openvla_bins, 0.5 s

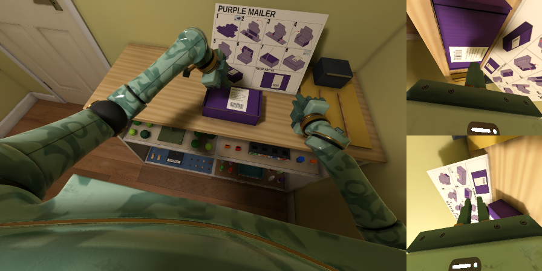R 327 -122 558, 9 -67 73, -8 73 68, 14. L 87 -188 591, 56 24 80, 21 -97 14, 0. Base. Camera 571, 0 -48 -88

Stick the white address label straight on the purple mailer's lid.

128 128 128 128 128 128 33 79 86 137 128 128 128 0 128 128 128
